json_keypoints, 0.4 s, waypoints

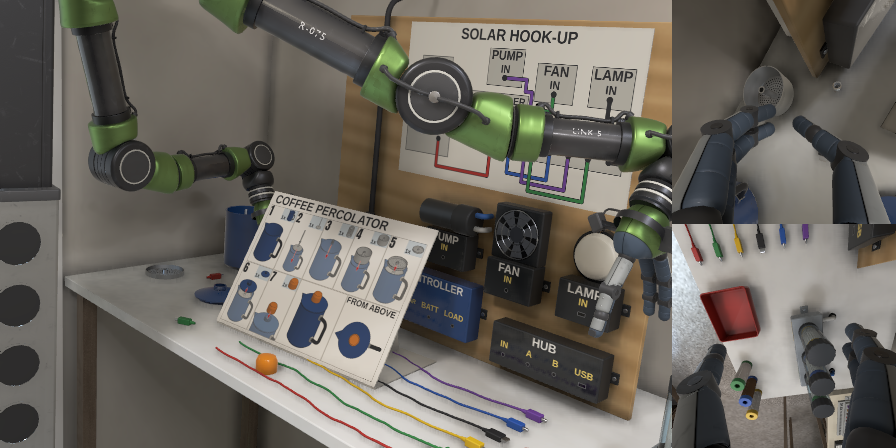R 545 -693 1065, 1 2 -100, 100 4 1, 126, tips 0 -75 146, 12 74 147, -12 74 147. L 615 214 925, 63 -15 -76, -70 -52 -48, 18, tips 0 18 145, 12 -17 147, -12 -17 147. Base. Camera -375 -1247 1382, 59 78 -22, 81 -59 7
{"right": {"points": [543.5, -694.9, 1184.8, 471.9, -695.7, 1064.0, 617.9, -689.5, 1065.8], "thumb": [0.0, -74.9, 145.6], "index": [11.5, 73.7, 146.7], "middle": [-11.5, 73.7, 146.7]}, "left": {"points": [538.8, 232.3, 1016.1, 601.0, 203.7, 915.7, 628.1, 223.9, 934.1], "thumb": [0.0, 18.3, 145.3], "index": [11.5, -17.2, 146.7], "middle": [-11.5, -17.2, 146.8]}, "base": [0.0, 0.0, 0.000]}

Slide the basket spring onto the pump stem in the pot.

{"right": {"points": [543.5, -694.7, 1184.9, 471.9, -695.3, 1064.1, 617.8, -689.3, 1065.9], "thumb": [0.0, -74.8, 145.6], "index": [11.5, 73.6, 146.8], "middle": [-11.5, 73.6, 146.8]}, "left": {"points": [538.3, 154.4, 984.2, 582.5, 119.7, 876.4, 607.5, 147.7, 884.4], "thumb": [0.0, 18.2, 145.5], "index": [11.5, -17.1, 146.9], "middle": [-11.5, -17.5, 146.9]}, "base": [-0.1, 0.0, 0.000]}
